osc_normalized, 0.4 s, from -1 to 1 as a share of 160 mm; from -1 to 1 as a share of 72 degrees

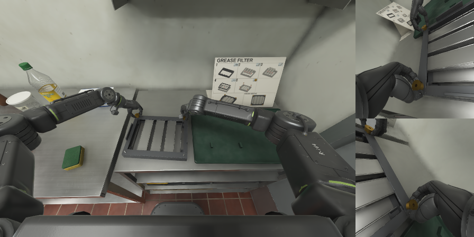R 567 -41 54, -1 -1 -100, 94 35 -1, 20, tips 13 23 104, 20 55 106, 6 55 106, -9 36 47, -18 35 43. L 584 239 54, -1 2 -100, -54 84 2, 19, tips 15 -25 105, 20 -57 105, 6 -56 105, -8 -36 47, -18 -36 43. Base. Head 0 50. Camera 131 0 574, 63 0 -77, 0 -100 0

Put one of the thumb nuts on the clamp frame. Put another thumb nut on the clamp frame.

[0.005, -0.003, 0.013, -0.001, -0.003, -0.245, 0.49, -0.008, -0.102, 0.026, 0.013, 0.078, 0.021, 0.000, 0.059, 0.017, 0.000, 0.000, 0.000, 0.000, 0.000, 0.000, 0.009, -0.007, 0.014, -0.001, 0.001, -0.246, 0.51, -0.001, 0.100, 0.026, 0.011, -0.076, 0.021, 0.002, -0.057, 0.016, 0.000, 0.000, 0.000, 0.000, 0.000, 0.000, 0.000, 0.000, 0.000, 0.000, 0.000]
